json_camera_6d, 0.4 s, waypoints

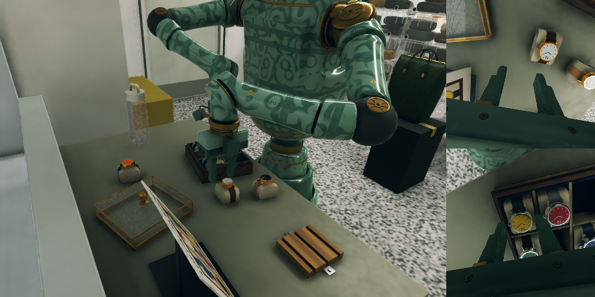R -4 -52 1022, -2 87 49, 37 46 -80, 41. L -4 64 755, -5 87 49, 85 -22 47, 41. Base. Camera 539, 3 -87 -49
{"right": {"position": [-0.004, -0.052, 1.022], "rotation": [0.927, -0.166, 0.337, 0.375, 0.460, -0.805], "gripper": 0.041}, "left": {"position": [-0.004, 0.064, 0.755], "rotation": [-0.523, -0.441, 0.730, 0.851, -0.224, 0.474], "gripper": 0.041}, "base": [0.000, 0.000, 0.000]}

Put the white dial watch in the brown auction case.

{"right": {"position": [-0.043, -0.103, 1.050], "rotation": [0.927, -0.166, 0.336, 0.374, 0.462, -0.804], "gripper": 0.041}, "left": {"position": [0.012, 0.047, 0.794], "rotation": [-0.522, -0.441, 0.730, 0.851, -0.224, 0.474], "gripper": 0.041}, "base": [0.000, 0.000, 0.001]}
